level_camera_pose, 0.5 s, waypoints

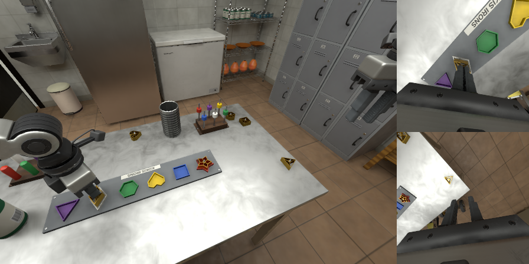R 365 217 285, 0 100 0, 99 0 -13, 26. L -277 401 200, 0 100 0, 79 0 -61, 3. Base. Head 3 43. Camera 450, 0 68 73, 100 0 0
R591554321500600500599500487026 L431600300500600500579500439003 B500500500 E500500

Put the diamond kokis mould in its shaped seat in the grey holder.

L431602300500600500580500439000
